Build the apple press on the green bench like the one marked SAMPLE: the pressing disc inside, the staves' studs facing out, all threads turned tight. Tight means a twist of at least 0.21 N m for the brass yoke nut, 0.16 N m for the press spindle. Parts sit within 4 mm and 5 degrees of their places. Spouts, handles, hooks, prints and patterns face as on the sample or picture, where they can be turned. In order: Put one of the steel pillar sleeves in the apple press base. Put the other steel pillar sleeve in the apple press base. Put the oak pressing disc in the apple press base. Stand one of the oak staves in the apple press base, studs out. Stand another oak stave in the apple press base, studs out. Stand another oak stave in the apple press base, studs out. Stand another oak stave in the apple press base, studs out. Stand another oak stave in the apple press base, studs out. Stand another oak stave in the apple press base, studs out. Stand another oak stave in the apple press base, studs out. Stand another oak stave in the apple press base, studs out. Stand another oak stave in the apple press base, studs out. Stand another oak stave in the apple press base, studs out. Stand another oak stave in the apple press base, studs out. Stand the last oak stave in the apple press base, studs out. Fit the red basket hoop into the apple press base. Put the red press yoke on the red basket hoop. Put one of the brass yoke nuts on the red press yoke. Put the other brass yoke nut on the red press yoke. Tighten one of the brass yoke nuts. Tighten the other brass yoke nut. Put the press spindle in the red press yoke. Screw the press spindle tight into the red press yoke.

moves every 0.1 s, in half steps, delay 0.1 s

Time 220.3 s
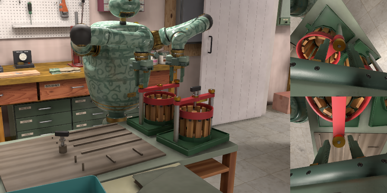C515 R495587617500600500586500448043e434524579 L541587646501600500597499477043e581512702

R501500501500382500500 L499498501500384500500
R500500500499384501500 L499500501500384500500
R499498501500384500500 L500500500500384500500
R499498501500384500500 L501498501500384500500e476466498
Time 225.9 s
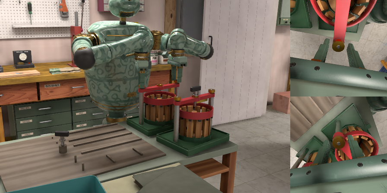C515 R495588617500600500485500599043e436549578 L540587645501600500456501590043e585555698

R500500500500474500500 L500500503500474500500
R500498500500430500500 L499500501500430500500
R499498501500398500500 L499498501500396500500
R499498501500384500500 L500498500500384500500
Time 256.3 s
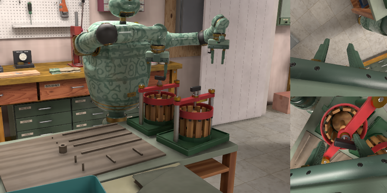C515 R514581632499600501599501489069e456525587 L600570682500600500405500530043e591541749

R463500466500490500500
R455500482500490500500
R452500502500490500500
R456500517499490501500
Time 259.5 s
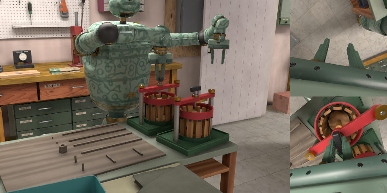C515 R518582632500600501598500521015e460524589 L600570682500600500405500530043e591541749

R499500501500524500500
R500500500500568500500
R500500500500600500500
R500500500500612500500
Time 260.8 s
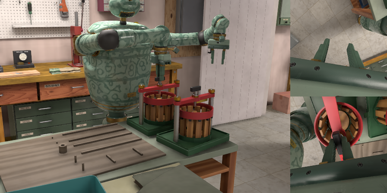C515 R518583632501600501555500417016e460530587 L600570682500600500405500530043e591541749

hold
hold
hold
R500492500
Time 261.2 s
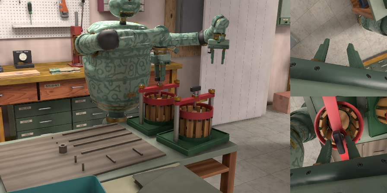C515 R518583632501600501554500416034e460531587 L600570682500600500405500530043e591541749

R500480500
R497460500
R492438500
R473432498
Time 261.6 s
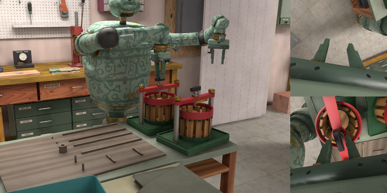C515 R517577632501600501554500416034e459526588 L600570682500600500405500530043e591541749

R451436494
R424454492
R400476487
R384492486e409512465
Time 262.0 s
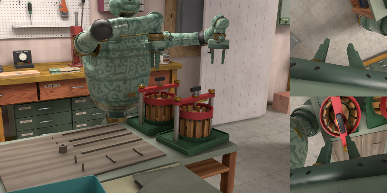C515 R503565630501600500554500416034e447520584 L600570682500600500405500530043e591541749

R376498485
R380500487501500501500
R393500489
R417500491
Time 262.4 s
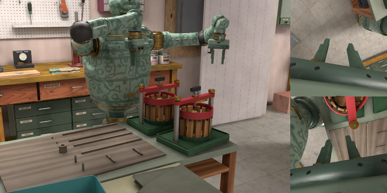C515 R482565627502600500554499416034e426524579 L600570682500600500405500530043e591541749

R442500494
R468500498
R487500498
hold
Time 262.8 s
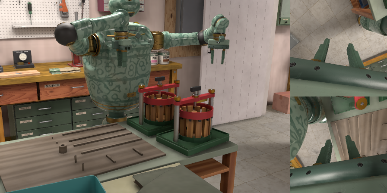C515 R471565626501600501554500416034e417525578 L600570682500600500405500530043e591541749

hold
hold
hold
hold
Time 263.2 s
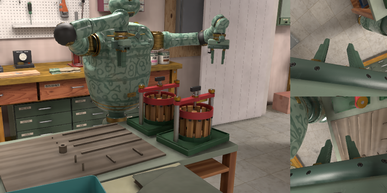C515 R471565626501600501554500416034e418525578 L600570682500600500405500530043e591541749

hold
hold
hold
hold
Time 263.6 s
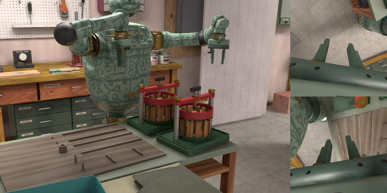C515 R471565626501600501554500416034e418525578 L600570682500600500405500530043e591541749

hold
hold
hold
hold
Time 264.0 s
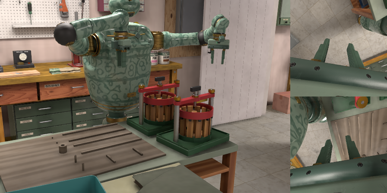C515 R471565626501600501554500416034e418525578 L600570682500600500405500530043e591541749

done
